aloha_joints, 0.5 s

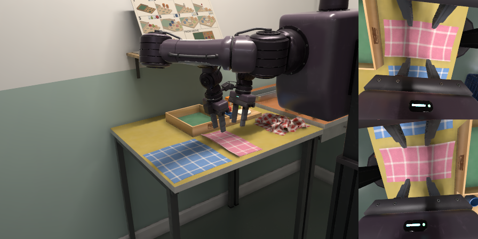R joints 95 21 -106 106 -65 1 86, 411 10 83, 0 18 -98, 100 -3 0, 43. L joints 95 42 -106 114 -67 1 69, 416 108 83, 0 -17 -99, -100 3 -1, 41. Torso joints 698. Base. Camera -454 793 539, 81 -47 -35, -52 -85 -6
[1.651, 0.736, -1.855, 1.993, -1.174, 0.011, 1.208, 0.37, 1.658, 0.360, -1.853, 1.846, -1.126, 0.021, 1.508, 0.39, 0.698, 0.000, 0.000, 0.000]

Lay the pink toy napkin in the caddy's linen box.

[1.565, 0.672, -1.924, 1.911, -1.078, -0.052, 1.143, 0.37, 1.570, 0.331, -1.941, 1.786, -1.036, -0.072, 1.480, 0.39, 0.699, 0.000, 0.000, 0.000]
